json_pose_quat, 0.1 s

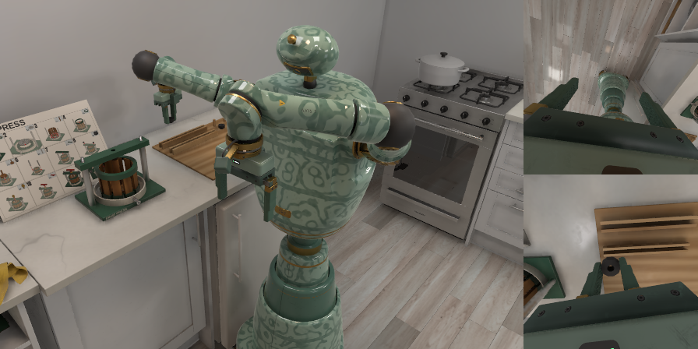R -2 -664 155, -1 -1 -100, -99 -10 1, 30. L 504 145 379, 0 0 -100, 0 -100 0, 110. Base. Camera 1067 614 894, -68 -52 -52, -61 79 2
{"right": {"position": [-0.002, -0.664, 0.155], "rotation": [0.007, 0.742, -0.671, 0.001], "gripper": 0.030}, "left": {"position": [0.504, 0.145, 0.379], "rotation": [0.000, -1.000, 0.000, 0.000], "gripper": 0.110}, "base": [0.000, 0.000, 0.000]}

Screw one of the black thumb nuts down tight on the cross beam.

{"right": {"position": [0.051, -0.654, 0.170], "rotation": [0.003, 0.787, -0.617, 0.002], "gripper": 0.020}}
